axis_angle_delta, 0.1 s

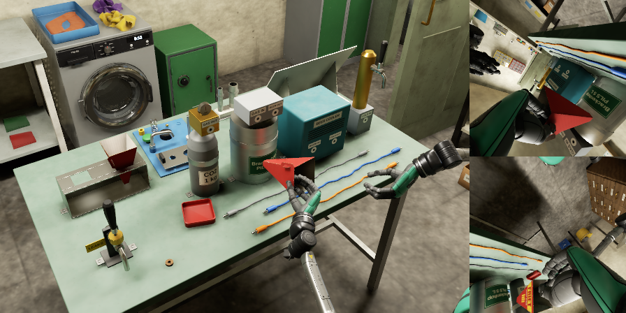R 492 -113 190, 97 13 -23, -26 64 -72, 17, tips 15 31 124, 21 63 126, 4 63 125, -13 63 121, -28 65 109. L 667 37 180, 90 -36 24, 32 93 18, 0, tips 16 -39 125, 23 -49 125, 5 -50 123, -12 -47 121, -27 -49 109. Base. Camera 137 918 1083, 51 -60 -62, -76 -65 -1

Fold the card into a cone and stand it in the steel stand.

right position: -0.5 0.0 -0.1; gripper: 1.7; thumb: 0.0 0.0 0.0; index: 0.0 0.0 -0.1; middle: 0.0 0.0 0.0; ring: 0.0 0.0 0.0; little: 0.0 0.0 0.0
left position: 0.7 1.5 0.3; rotation: -0.79 0.17 0.59 10.2; thumb: 0.0 -2.1 -0.9; index: -0.3 1.3 -0.5; middle: 0.0 0.2 -0.1; ring: 0.1 0.4 -0.2
